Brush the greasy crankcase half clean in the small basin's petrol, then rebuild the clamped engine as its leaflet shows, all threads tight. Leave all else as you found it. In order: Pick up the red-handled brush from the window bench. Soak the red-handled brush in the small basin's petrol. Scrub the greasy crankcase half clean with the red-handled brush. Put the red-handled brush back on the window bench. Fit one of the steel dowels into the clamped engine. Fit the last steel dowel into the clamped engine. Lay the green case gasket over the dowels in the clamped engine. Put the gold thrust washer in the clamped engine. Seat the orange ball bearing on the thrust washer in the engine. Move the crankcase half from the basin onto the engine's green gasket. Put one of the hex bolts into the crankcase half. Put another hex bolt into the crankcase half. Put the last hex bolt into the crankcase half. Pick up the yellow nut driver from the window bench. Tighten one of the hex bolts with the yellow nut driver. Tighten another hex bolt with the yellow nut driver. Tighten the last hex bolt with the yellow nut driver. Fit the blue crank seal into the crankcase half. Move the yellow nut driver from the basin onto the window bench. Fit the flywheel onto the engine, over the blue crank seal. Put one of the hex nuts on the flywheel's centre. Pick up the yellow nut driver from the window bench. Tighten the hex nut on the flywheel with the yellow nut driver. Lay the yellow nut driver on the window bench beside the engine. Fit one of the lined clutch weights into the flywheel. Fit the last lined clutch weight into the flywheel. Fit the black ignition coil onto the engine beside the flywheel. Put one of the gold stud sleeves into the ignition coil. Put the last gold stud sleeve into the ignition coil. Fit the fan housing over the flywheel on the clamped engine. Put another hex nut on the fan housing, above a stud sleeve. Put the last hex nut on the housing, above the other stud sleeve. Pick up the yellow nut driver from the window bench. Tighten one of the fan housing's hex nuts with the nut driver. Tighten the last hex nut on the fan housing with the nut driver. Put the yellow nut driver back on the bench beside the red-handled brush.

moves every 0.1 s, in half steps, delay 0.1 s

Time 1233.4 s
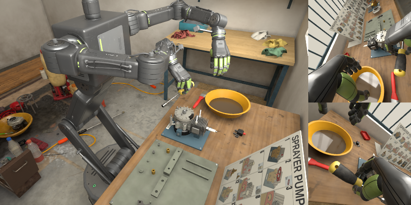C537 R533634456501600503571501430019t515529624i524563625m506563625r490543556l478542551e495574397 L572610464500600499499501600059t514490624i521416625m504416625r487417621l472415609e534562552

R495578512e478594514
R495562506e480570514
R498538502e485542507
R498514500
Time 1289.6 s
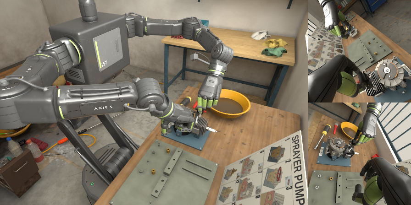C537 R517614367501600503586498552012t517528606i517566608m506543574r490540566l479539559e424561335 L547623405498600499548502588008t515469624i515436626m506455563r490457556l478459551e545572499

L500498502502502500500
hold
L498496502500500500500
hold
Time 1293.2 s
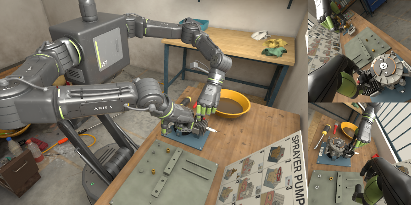C537 R517614367501600503586498552012t517528606i517566608m506543574r490540566l479539559e424561335 L548632405498600499548502588017t515474624i515430626m506455564r490458557l478459552e545577498

hold
Lt501500500m500500502r500501505l500500503
Lm500500502r500500502l501500502
Lm500500502r500500502
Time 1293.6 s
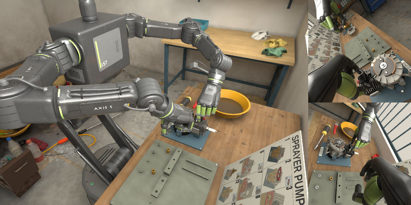C537 R517614367501600503586498552012t517528606i517566608m506543574r490540566l479539559e424561335 L548632405498600499548502588019t515477624i515429626m506457572r490460564l478461558e545578498

hold
L498494502l500500501
L498478502
L498460502e502476498
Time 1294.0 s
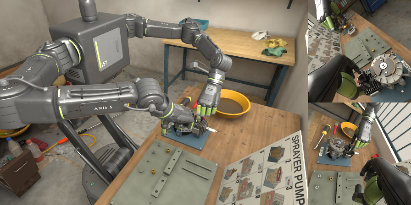C537 R517614367501600503586498552012t517528606i517566608m506543574r490540566l479539559e424561335 L548632405497600499548502588019t515477624i515429626m506457574r490460566l479461559e545577498

Re502496500 L500454502
L500460504
L500474502
R498502502500500500500
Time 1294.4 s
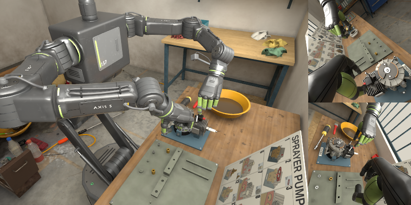C537 R517614367501600503586498552012t517528606i517566608m506543574r490540566l479539559e424560335 L548623405498600499548502588019t515477624i515429626m506457574r490460566l479461560e545571499

L498496502
hold
R497500506
R496518520500496500500
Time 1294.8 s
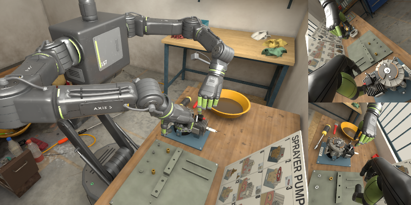C537 R517614367501600503586498552012t517528606i517566608m506543574r490540566l479539559e423560335 L547623405498600499548502588019t515477624i515429626m506457574r490460566l479461560e545571499

R494538536498490500500
R493556548498486500500
R493568552498486500500e524522502
R493578548498484498500e530524505
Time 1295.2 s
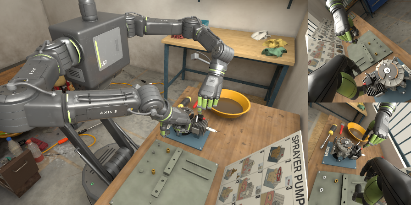C537 R516624375501600502581498558012t517528606i517566608m506543574r490540566l479539559e426563335 L547623405498600499548502588019t515477624i515429626m506457574r490460566l479461560e545571499

R494582538498484498500
R495586526498484500500
R496584516498484500500
R497572508498488498500
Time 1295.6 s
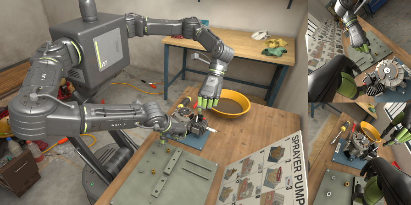C537 R516643382501600500574499568012t517528606i517566608m506543574r490540566l479539559e432570336 L547623405498600499548502588019t515477624i515429626m506457574r490460566l479461560e545572499

R500552504498494498500e514528505
R498526502e508508503
hold
hold
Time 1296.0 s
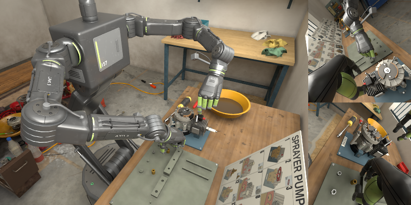C537 R516653382502600499571499571012t517528606i517566608m506543574r490540566l479539559e434576337 L547623405498600499548502588019t515477624i515429626m506457574r490460566l479461560e545572499

hold
R498510502502498500500
R496524504502498502500
R495526506
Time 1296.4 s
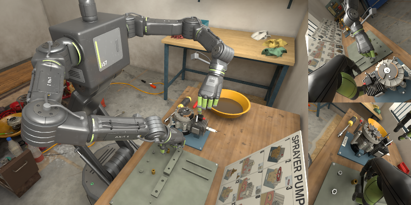C537 R515655382501600500570499571012t517528606i517566608m506543574r490540566l479539559e434577337 L547623405498600499548502588019t515477624i515429626m506457574r490460566l479461560e545571499

R498518504
R498510502
hold
hold
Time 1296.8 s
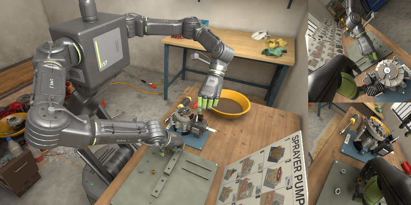C537 R515659382501600500570499571012t517528606i517566608m506543574r490540566l479539559e435580338 L547623405497600499548502588019t515477624i515429626m506457574r490460566l479461560e545571499

hold
Rt501505500i501495500
hold
Ri500495500
Rt500502500i500495500
Ri501495500
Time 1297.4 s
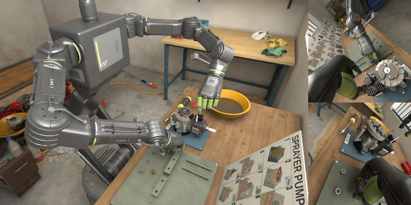C537 R515659382501600500570499571006t518532606i518562608m506543574r490540566l479539559e435580338 L547623405498600499548502588019t515477624i515429626m506457574r490460566l479461560e545571499

Rt500502500i501495500
Rt500501500i500499500
Rt500501498i500498498m500500499
Rt500503497i500496497m501500497r500500497l500500497
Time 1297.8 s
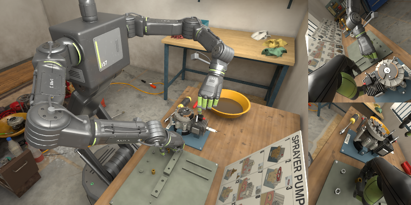C537 R515659382501600500570499571003t518533607i519558609m506543574r490540566l479539559e435580338 L547623405498600499548502588019t515477624i515429626m506457574r490460566l479461560e545571499

hold
Rt501504499i501495498m500500497r500500497
Rm500500497r500500497l501501498
Rm500500497l501501498
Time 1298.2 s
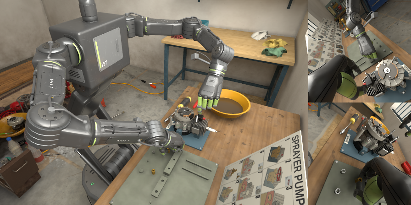C537 R515659382501600500570499571001t518534605i518558608m507543571r490540563l479539557e435580338 L547623405497600499548502588019t515477624i515429626m506457574r490460566l479461560e545571499

Rm500500497r500500497l500501498
hold
R498492502m500500497r500501497l500500498
R498486502
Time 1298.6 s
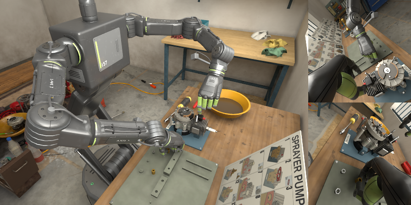C537 R515659382501600500570499571001t518534606i519557608m507544567r491540560l479541554e435580338 L547623405498600499548502588019t515477624i515429626m506457574r490460566l479461560e545571499

R500478502m500500497l500501498
R500470502m500501498r499501498l500501498
R500474502
R500486502
